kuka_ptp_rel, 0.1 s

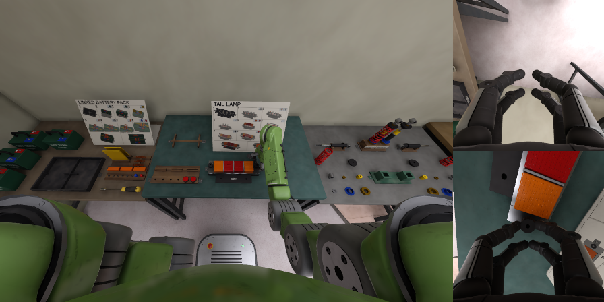R joints -2 10 12 83 131 133 113, 511 -184 58, 0 0 -100, 94 33 0, 20, tips 18 -19 147, 18 17 146, -18 7 143, -18 -7 143. L joints 88 -28 65 72 43 -125 -36, 95 588 124, 0 15 -99, -99 -14 -2, 10, tips 18 13 146, 18 -13 146, -18 -13 146, -18 13 146. Torso joints 835. Base. Head 0 57. Camera 102 1 818, 55 0 -84, 0 -100 0

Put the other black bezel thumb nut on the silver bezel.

R: PTP_REL {A1 0.00, A2 -0.03, A3 0.07, A4 0.05, A5 -0.11, A6 0.16, A7 -0.11}
R: GRIP(21.4)
R: SET_thumb({thumb_x 0.0, thumb_y -1.7, thumb_z 0.0})
R: SET_index({index_x 0.0, index_y 1.3, index_z 0.1})
R: SET_middle({middle_x 0.0, middle_y 1.6, middle_z 0.2})
R: SET_ring({ring_x 0.0, ring_y -1.6, ring_z 0.2})
L: PTP_REL {A1 -2.34, A2 -0.74, A3 0.47, A4 -0.03, A5 -0.81, A6 0.36, A7 3.41}
L: GRIP(10.4)
